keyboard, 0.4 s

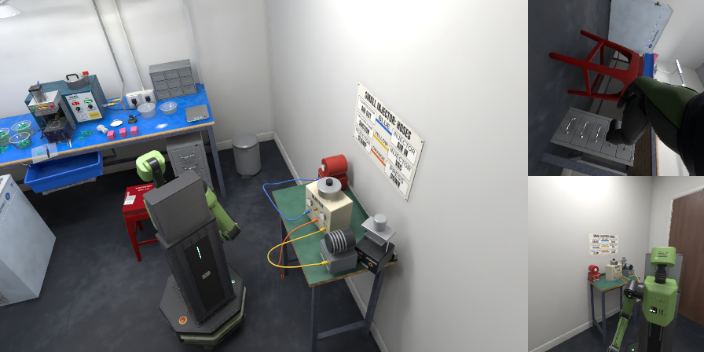R -527 1756 1583, -10 36 93, -99 -8 -8, 14, tips 17 26 106, 17 68 107, 6 43 74, -10 40 66. Base. Camera 2131, -5 65 76, 100 7 0

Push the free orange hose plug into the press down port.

> d1 f1 B -88 6 -7.3
